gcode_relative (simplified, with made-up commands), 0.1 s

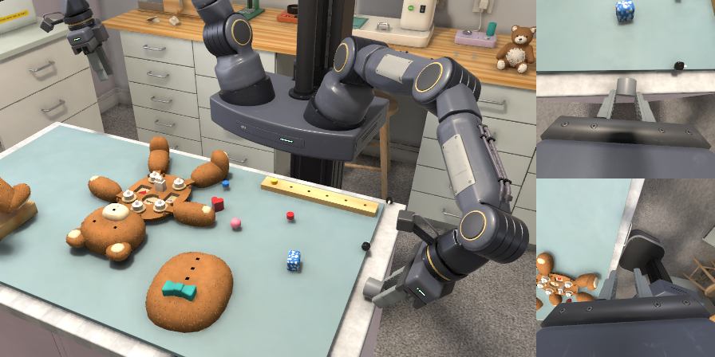R 381 -356 185, -12 22 -97, -87 -50 0, 28. L 554 466 19, 1 -56 -83, -100 -3 0, 32. Base. Camera 1127 583 625, -71 -43 -56, -52 85 0

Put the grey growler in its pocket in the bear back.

T2 G91 G1 X0.3 Y-0.3 Z1.0 A0.0 B0.0 C0.0 S0.0
